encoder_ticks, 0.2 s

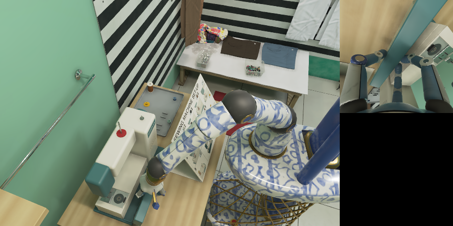R joints -39 44 -10 95 -6 32 48, 541 247 99, 23 -6 -97, 96 -18 23, 28, tips 0 -32 147, 12 12 142, -11 12 142. Torso joints 583. Base. Camera 391 650 1102, 9 -63 -77, -99 -13 -1
1605,2548,1934,3131,1984,2414,2592,28,0,-32,147,12,12,142,-11,12,142,583,0,0,2048

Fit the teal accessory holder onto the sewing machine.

1619,2549,1923,3120,1974,2406,2580,13,0,-13,140,6,2,137,-6,2,138,583,0,0,2048
